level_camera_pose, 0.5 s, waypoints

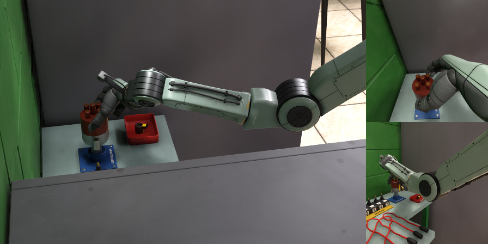R -218 880 1337, -63 78 7, 11 0 99, 88, tips 20 3 148, 31 110 150, 8 111 150, -14 48 79. Camera 1031, 0 56 83, 100 -1 0
R446720584437578507511500599088t500500500i500500500m500500500r500500500

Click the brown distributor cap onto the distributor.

R460699583437578507511500599087i500499500m500499500
